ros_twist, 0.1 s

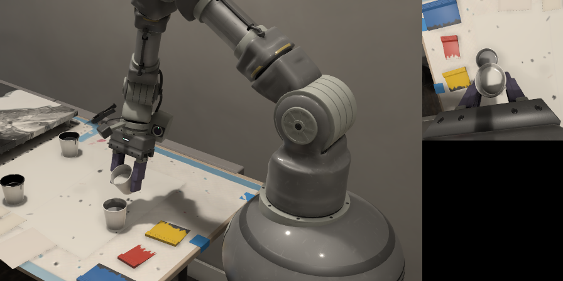R 484 -33 91, 1 26 -97, 100 0 1, 49. Camera -339 924 884, 47 -75 -48, -84 -55 4

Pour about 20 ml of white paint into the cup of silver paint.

twist: {linear: {x: 0.000, y: 0.000, z: 0.000}, angular: {x: 0.00, y: 0.00, z: 0.00}}
gripper: {position: 0.047}
